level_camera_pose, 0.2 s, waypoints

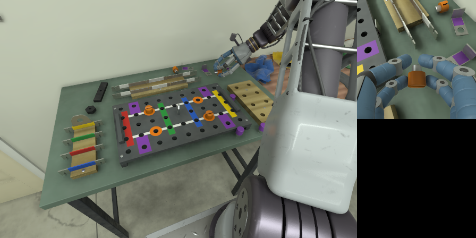R 182 416 693, -73 68 0, 7 8 99, 8, tips 18 -13 145, 18 10 143, -18 19 146, -18 -19 146. Camera 461, 0 73 68, 100 0 0
R546604423427568500507508599008t500500500i500500500m500500500r500500500

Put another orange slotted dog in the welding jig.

R537601418442581490519526595007m500491497r500509497
